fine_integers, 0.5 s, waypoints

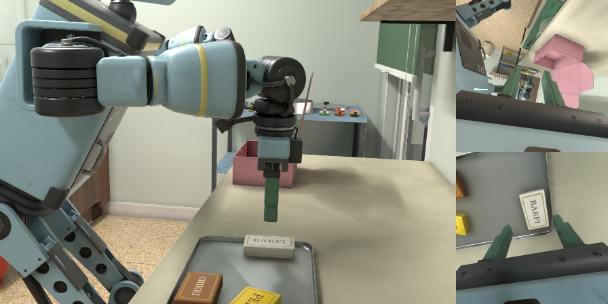R 458 -483 910, -1 1 -100, 10 99 1, 72. L 368 361 1046, -3 -77 -64, 100 0 -4, 36. Base. Camera 381 -1272 1168, 1 98 -21, 100 0 2
45762,-48285,90979,-1576,-31308,-183,7163,36762,36061,104626,17011,17263,-8319,3607,0,0,0

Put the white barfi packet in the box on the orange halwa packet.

45583,-47384,86160,-1943,-31304,-179,7163,36766,36042,104627,17014,17263,-8321,3607,-2,-9,-1
